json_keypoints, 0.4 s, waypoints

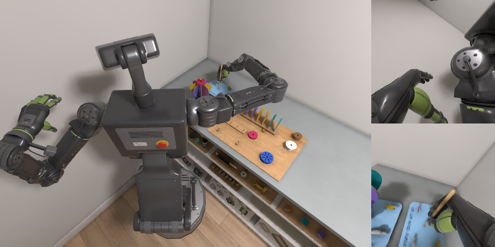R 516 -349 101, -8 25 -97, 88 47 5, 0, tips 15 39 125, 22 55 125, 4 53 125, -10 43 55, -22 42 51. L 9 342 374, 69 14 -71, -73 17 -66, 96, tips 15 12 123, 21 -106 124, 4 -106 125, -13 -107 122, -28 -104 102. Base. Camera -441 -162 879, 61 3 -79, 0 -100 -4
{"right": {"points": [525.2, -378.6, 217.1, 506.8, -353.4, 100.8, 524.5, -344.0, 101.7], "thumb": [15.1, 39.0, 124.5], "index": [21.6, 55.4, 125.3], "middle": [3.8, 52.8, 125.2], "ring": [-9.7, 43.4, 55.4], "little": [-22.1, 42.0, 50.9]}, "left": {"points": [-73.1, 325.3, 459.2, -33.0, 352.5, 335.1, 51.3, 332.3, 412.1], "thumb": [15.0, 12.0, 123.1], "index": [21.1, -105.7, 124.2], "middle": [4.0, -106.2, 125.3], "ring": [-12.5, -106.9, 121.5], "little": [-28.1, -104.4, 102.2]}, "base": [0.0, 0.0, 0.000]}

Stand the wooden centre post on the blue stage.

{"right": {"points": [525.5, -379.0, 220.5, 507.3, -353.7, 104.2, 525.0, -344.4, 105.2], "thumb": [14.1, 40.0, 124.5], "index": [20.6, 53.4, 125.2], "middle": [3.8, 55.8, 125.2], "ring": [-9.8, 42.8, 55.5], "little": [-21.7, 42.0, 50.9]}, "left": {"points": [-73.0, 325.3, 459.4, -33.0, 352.5, 335.2, 51.4, 332.3, 412.2]}, "base": [-0.1, -0.1, 0.000]}
